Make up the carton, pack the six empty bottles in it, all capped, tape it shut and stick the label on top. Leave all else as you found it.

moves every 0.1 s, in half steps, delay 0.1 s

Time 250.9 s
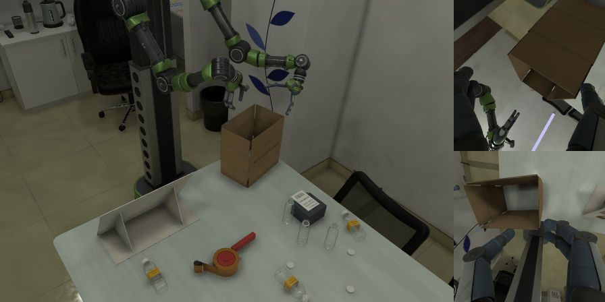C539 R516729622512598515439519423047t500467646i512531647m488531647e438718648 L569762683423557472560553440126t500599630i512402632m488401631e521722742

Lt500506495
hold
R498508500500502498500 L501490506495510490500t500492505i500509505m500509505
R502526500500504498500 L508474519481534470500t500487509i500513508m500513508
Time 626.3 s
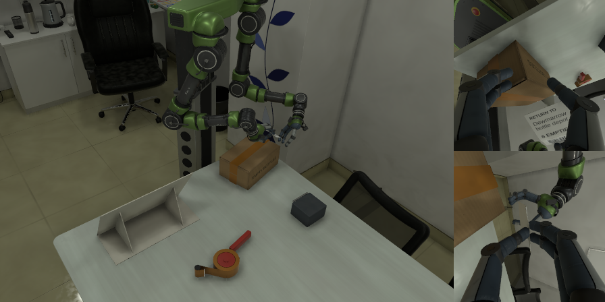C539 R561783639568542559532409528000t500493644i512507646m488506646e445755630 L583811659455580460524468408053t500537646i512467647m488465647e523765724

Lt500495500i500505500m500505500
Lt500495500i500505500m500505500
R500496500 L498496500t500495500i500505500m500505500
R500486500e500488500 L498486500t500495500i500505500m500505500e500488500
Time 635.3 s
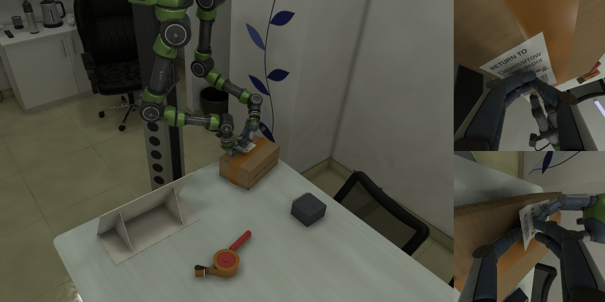C539 R522808641544569557543428555018t500480646i512515647m488516647e422733612 L529811651463579452540468414000t500508645i512502643m488497646e472737726

R493496493 Lt500499499
R493496493t500502499 Li500493503
Rt500502500
R500498498
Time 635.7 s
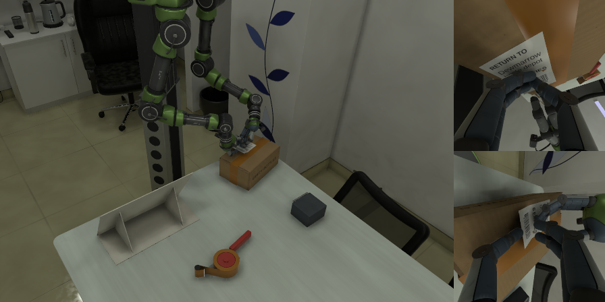C539 R521808640544570556543428555017t500482645i512516647m488516647e421732612 L529811651463580452540468414000t500508644i512502642m488497646e472737726

hold
R500498498 Li500493504
R500498498
R500498496 Lt500499500
R498498496
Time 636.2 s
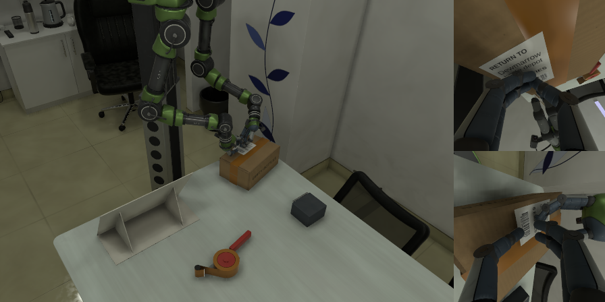C539 R520807640544570556543428555016t500483645i512516647m488516647e421732612 L529811651463580452540468414000t500508644i512502642m488497646e472737726

R497496494 Li500492504
hold
hold
Lt500499500
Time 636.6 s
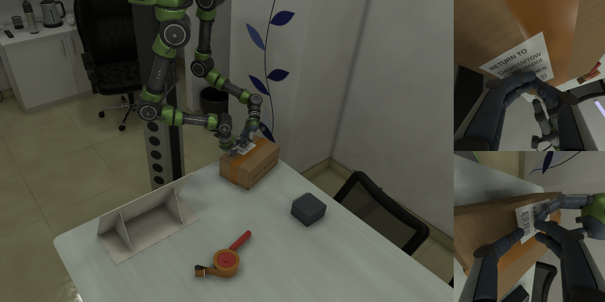C539 R520807639544570556543428555016t500483645i512516647m488516647e420732613 L529811651463580452540468414000t500508645i512502642m488497646e472737726

R500500500
hold
Lt500500499
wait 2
R502500500
hold
Li500491504
R502502500
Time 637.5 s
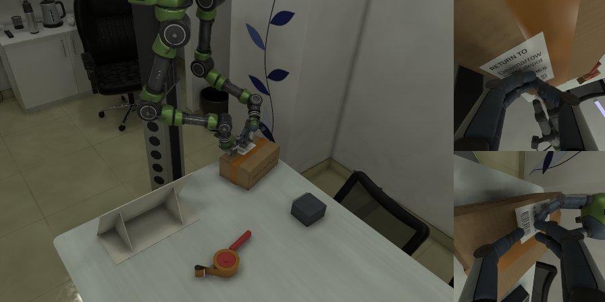C539 R520807639544570556543428555016t500483645i512516647m488516647e420732613 L529812651463580452540468414000t500509644i512502641m488497646e472737726

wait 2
R502500500
R502498498 L502506502
R499486494 L502494500
R501476494500498500500 L504480502502498500500
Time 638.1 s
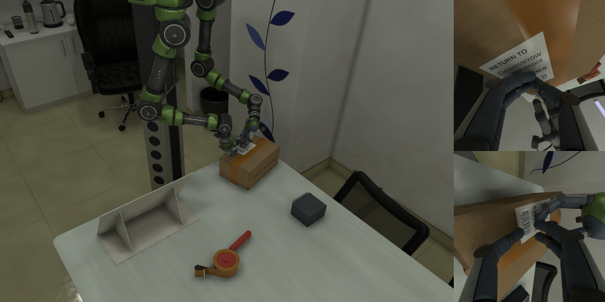C539 R520806639544570556543428555016t500483645i512516647m488516647e420732613 L529811651463580453540468414000t500509644i512501642m488497646e472737726

R511476507 L509470509
R521486526 L516466521t500498500i500496502m500501499
R525504536 L521478530t500494498i500503499m500504498
R525520534 L523494534t500504502i500497502m500499501
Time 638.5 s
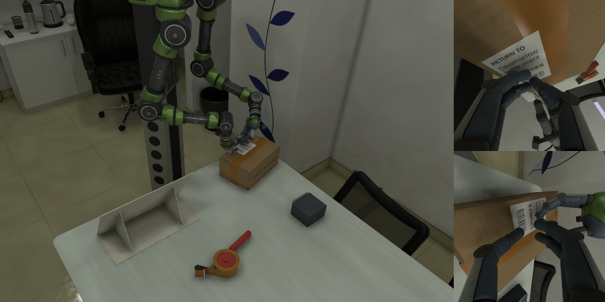C539 R523804641544570557543428555016t500483645i512516647m488516647e422733612 L532807654463580453541468414000t500507644i512494645m488497645e471737727

R518530524 L519510526t500503502i500499501
R511532515 L512518517t500502502
R505530508 L505524508i500501500
R500524504 L502522504i500499500
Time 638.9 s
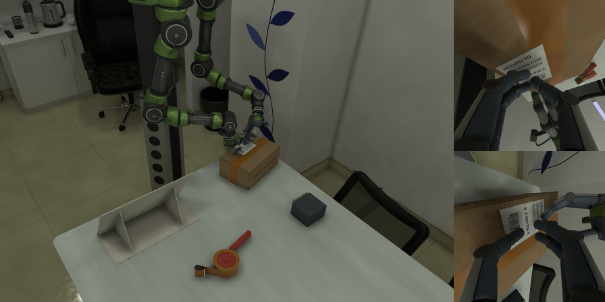C539 R526809644544570557543428555016t500483645i512516647m488516647e426734611 L534809657463580453541469414000t500509646i512493646m488496647e472737725

R498516502 L500518502t500498498i500501499m500503498
Rt500498501 Lt500494497i500503499m500506498
Lt500492496i500504499m500507497
Rt500495502
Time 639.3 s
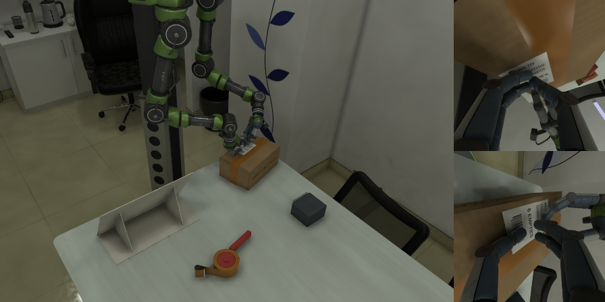C539 R525810644544570557542428555011t500487644i512516647m488516647e427734611 L534811657463580453541468414000t500507644i512498643m488498646e473737725

Rt500493503 L500504498t500499500i500497502m500501500
Lt500501500m500499500
Rt500492503 Lm500500499
Rt500491503 Lt500499500m500501500
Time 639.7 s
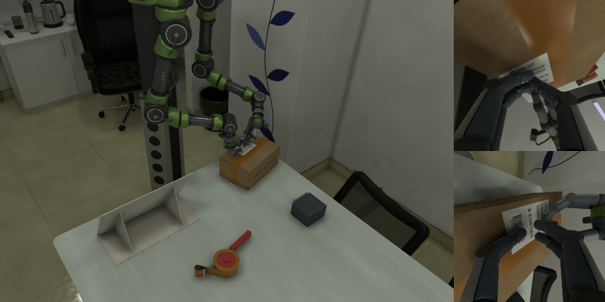C539 R525810644544570557542428555012t500487644i512516647m488516647e427734611 L534811657463580453541468414000t500508644i512498643m488498645e473737725

R498494500 L500492500m500501500
R498478498t500490503 L500472500
R493448495t500490503 L502442504
R489416487 L509410511i500499501
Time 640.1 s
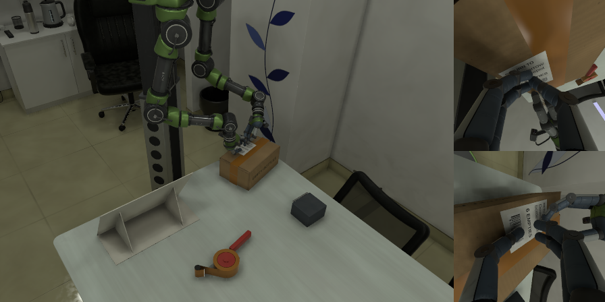C539 R525806644544570557543429555021t500478647i512516647m488516647e426734611 L535806657463580453541469414000t500507645i512496645m488498646e472737725

R478388484t500494499i500508500m500508500 L508386523t500501500i500498501m500498500
R464376485t500493498i500512500m500512500 L501374536t500509501i500489502m500489501
R453372488t500498498i500508500m500507500 L496372547t500507501i500491501
R447376491t500492499i500512500m500511500 L491376551t500515500i500484500m500481500
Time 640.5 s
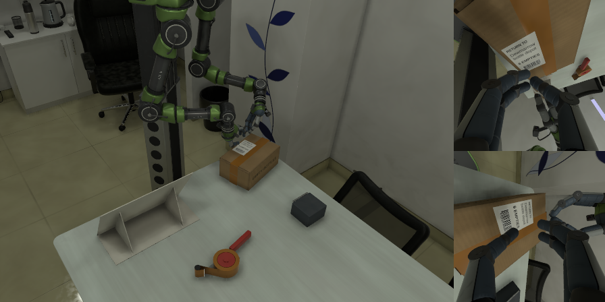C539 R521789642544570557543429555035t500472646i512524647m488525647e419731611 L536789662463580453541468415007t500513645i512489647m488491647e467736726

R455398494t500485500i500517500m500517500 L492400543t500520500i500480500m500478500
R472436497t500478500i500524500m500524500 L494438527t500525500i500474500m500473500
Rt500478500i500523500m500523500 L497472512t500527500i500472500m500472500
Lt500524500i500474500m500474500
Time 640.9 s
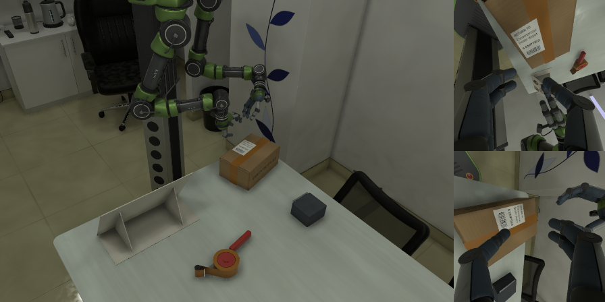C539 R515776641544570557543429555083t500449646i512550647m488550647e413729610 L535776668463580453541468414067t500543646i512459647m488459647e463736725

hold
Lm500491499
hold
hold
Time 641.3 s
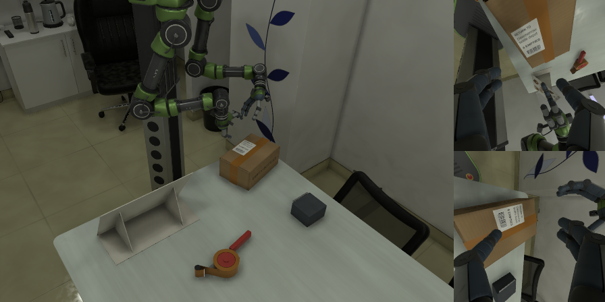C539 R515776641544570557543428555092t500445646i512554647m488554647e413729610 L535776668463580453541469414091t500554646i512446647m488446647e463736725

R496500500
L500502500
hold
hold
hold
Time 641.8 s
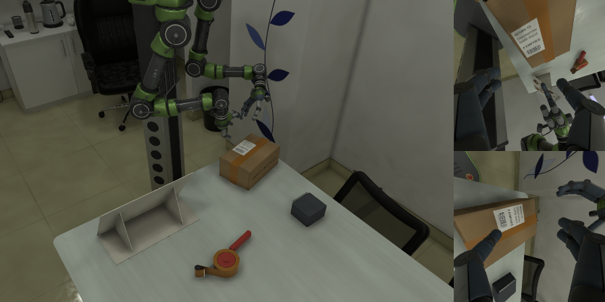C539 R515776641544570557543428555092t500445646i512554647m488554647e412728610 L535776668463580453541469414092t500555646i512446647m488446646e464736725

hold
hold
hold
hold
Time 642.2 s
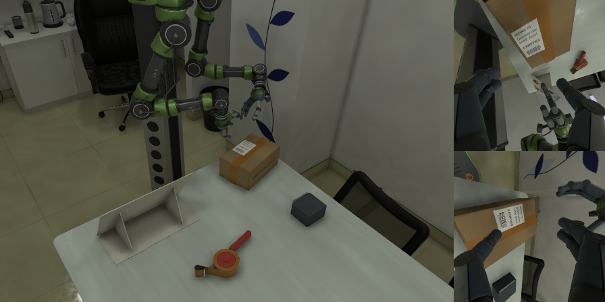C539 R515776641544570557543428555092t500445646i512554647m488554647e412728610 L535776668463580453541469414092t500555646i512446647m488446646e464736725

hold
hold
hold
hold
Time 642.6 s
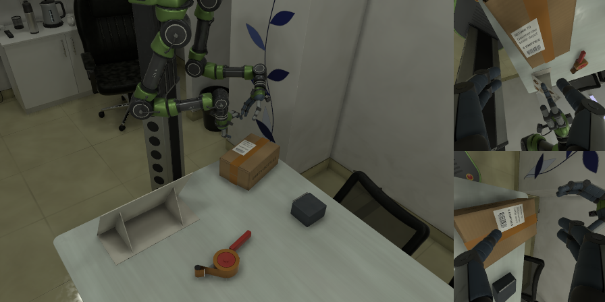C539 R515776641544570557543428555092t500445646i512554647m488554647e412728610 L535776668463580453541469414092t500555646i512446647m488446646e464736725

done
